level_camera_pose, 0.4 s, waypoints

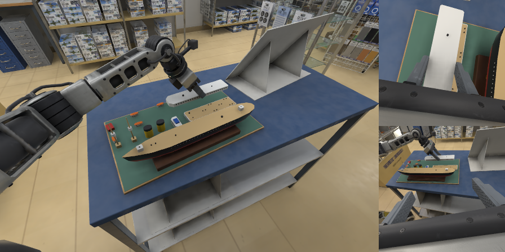R 382 115 139, -59 40 70, 73 -8 67, 110. L 30 348 514, 51 81 29, 48 1 -88, 49. Base. Head 13 46. Camera 446, 0 72 69, 100 0 0
R596529285441540570573492567110 L507587378551581529548501412049 B500500500 E500500

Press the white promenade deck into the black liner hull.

R595529285441540570574492567110 L508580350552581528548500412039
